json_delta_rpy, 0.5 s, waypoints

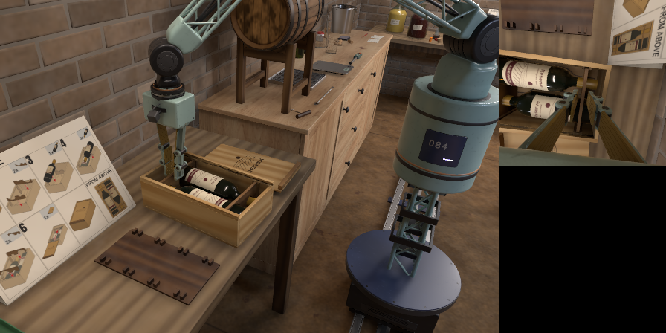R 666 -716 108, 0 -1 -100, -8 -100 1, 25. Camera 1475 -87 730, -78 -36 -52, -44 90 3

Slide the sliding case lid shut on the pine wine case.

{"arm": {"position": {"x": -31.7, "y": 29.3, "z": 59.9}, "rotation": {"roll": -4.0, "pitch": 3.8, "yaw": 21.5}, "grip": 0.25}}
